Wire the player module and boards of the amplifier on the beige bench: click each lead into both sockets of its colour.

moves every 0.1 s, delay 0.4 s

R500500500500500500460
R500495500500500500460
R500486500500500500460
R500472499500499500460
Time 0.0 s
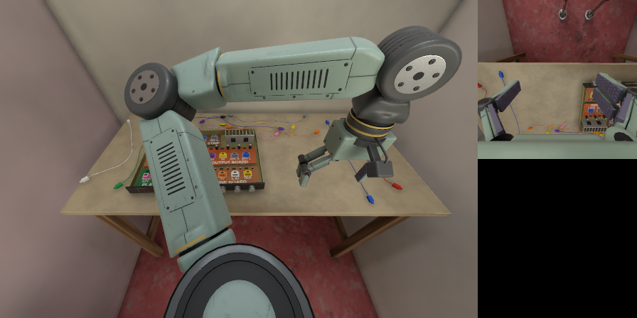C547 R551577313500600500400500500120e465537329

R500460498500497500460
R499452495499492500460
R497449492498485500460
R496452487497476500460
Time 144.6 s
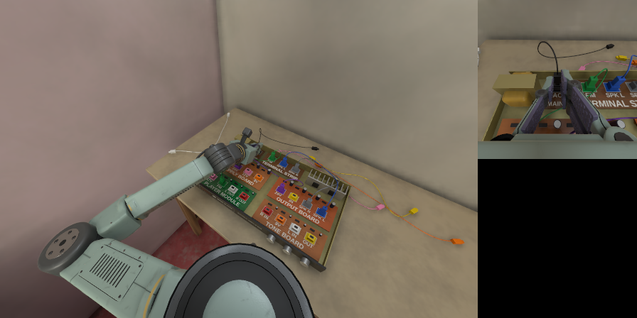C547 R516617380550550571581502442012e416596280

R501509501498500501500e500496504
R501512502497500501500e500496505
R501513502e501500504
R501515502496500502500
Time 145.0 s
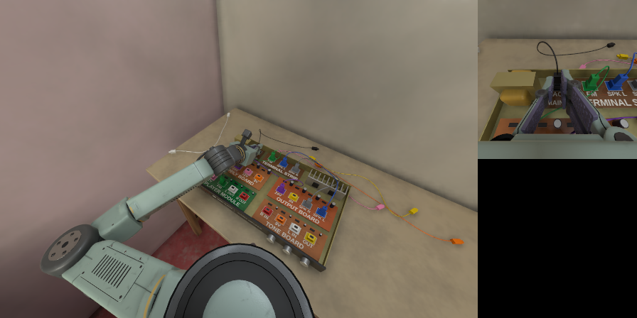C547 R516618380550550571581502441012e416598279

R501515502
R501515502496500503500
R501517502
R501517503495500502500
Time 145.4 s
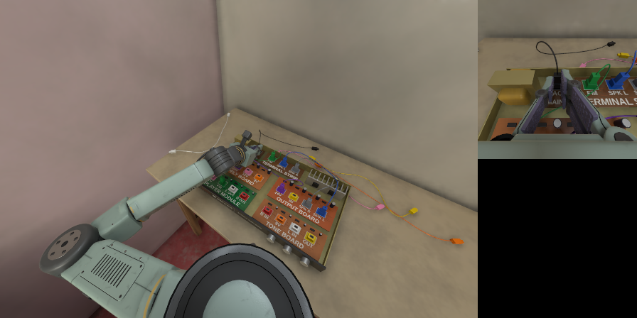C547 R517620380550550571581502441012e416597280

hold
R501514502
R501509501497499502500
R500503501499499501500
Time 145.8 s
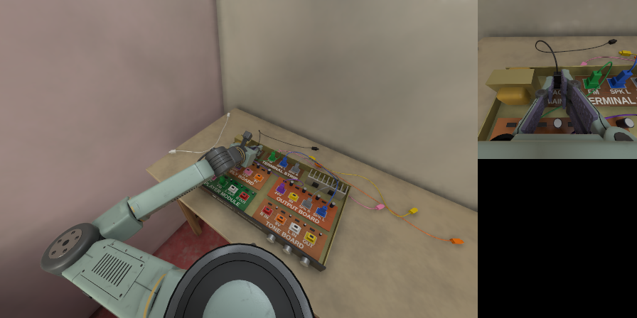C547 R516621380550550571581503441012e416598280

R500502501499500500500
hold
hold
R500504501499500501500
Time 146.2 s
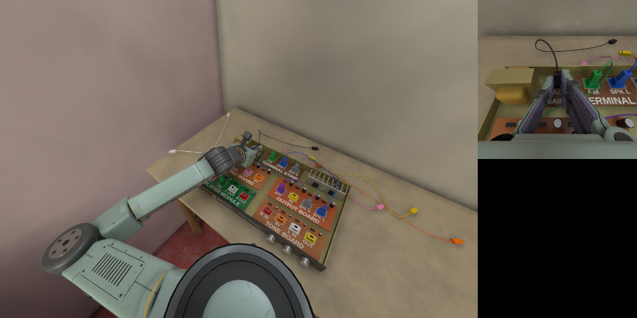C547 R516621380550551570581502441012e416597280

R500506501
R500508501498500501500
R500511501
R501513501497500502500
R501515501
R501516502496500503500
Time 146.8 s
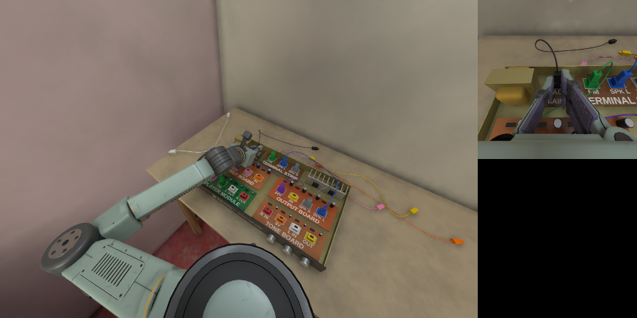C547 R516621380550551570581502441012e416597280

R501518502
hold
R501517502
R500510501497500502500
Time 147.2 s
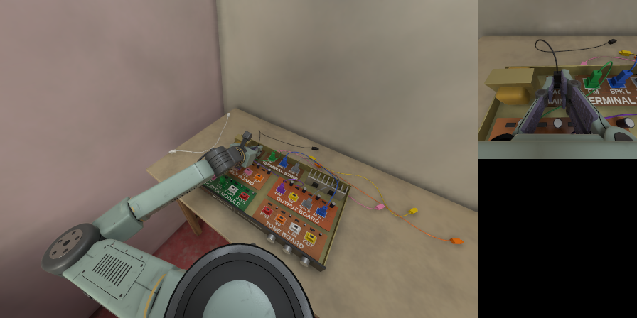C547 R517621380550550570581502441012e417598280

R500504500499500500500
R500503500
R500502500
hold
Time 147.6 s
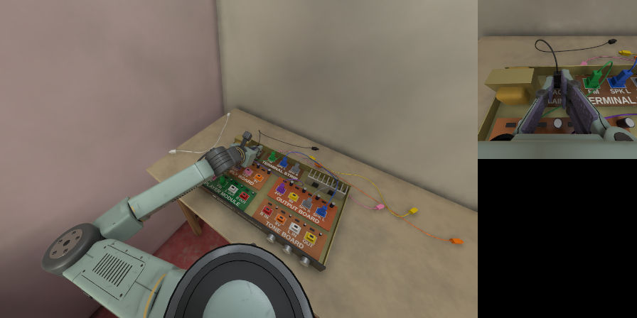C547 R516621380550551570581502441012e417598280

hold
R500501500
R500499500500500500500
hold
hold
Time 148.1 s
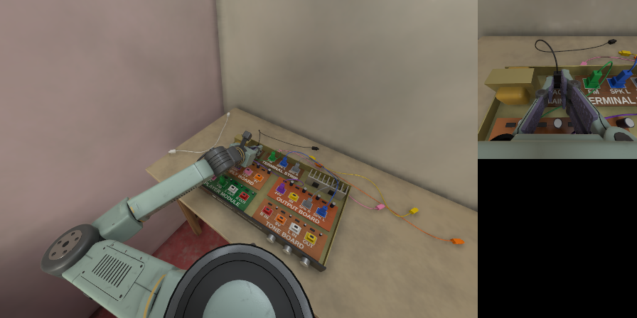C547 R516620380550551570581502441012e416598279

R500499500501500500518
R500500500
R500500500500500500500
hold
R498498498498500501500
R496495495496500503500
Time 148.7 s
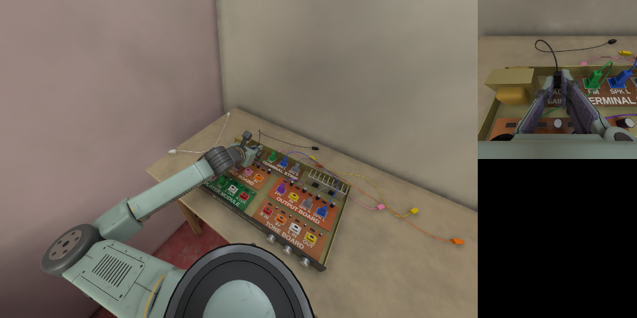C547 R516620380550550570581502441014e416598279

R495488493493500505500e495464509
R495481492491500506500
R496471493493499506500
R498465496495497505500
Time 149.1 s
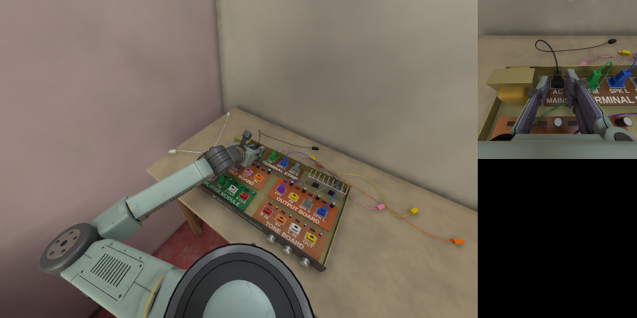C547 R516620379550552569581502441030e416597279

R501461498496492505500
R504463500495486506500e510455526
R506471502493479508500e522447539
R507479504491471509500
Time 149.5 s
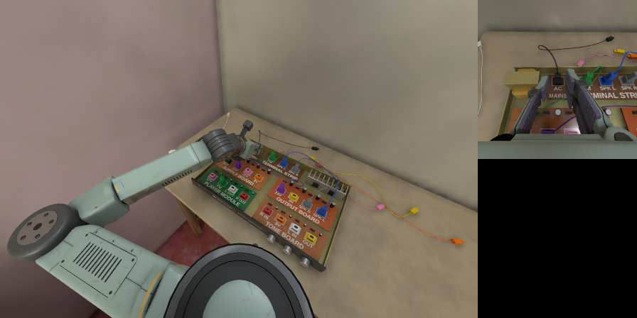C547 R514610376544563564581503442030e414581283

R509488505488464509500
R509495506486461508500
R508498507485460506500
R507499507484459503500
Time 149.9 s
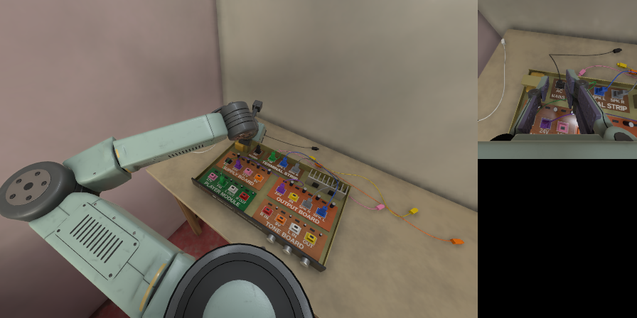C547 R515596376522572566592507462030e419562294

R506499508483459499500
R504499509483460496500
R502499509484462493500
R501500508486464491500
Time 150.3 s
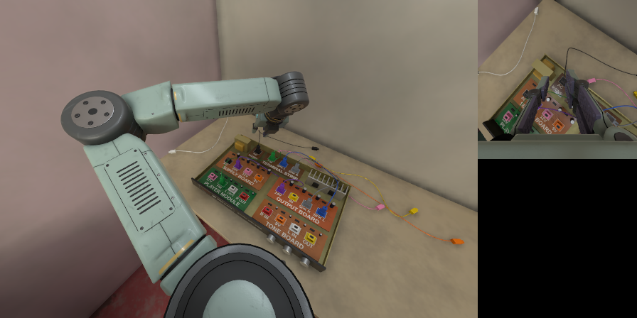C547 R519594379481585549598514515030e442543317

R500500507489468490500
R499500505491474490500e506498502
R499500504494482492500e502494498
R499499502498490495500e499498499
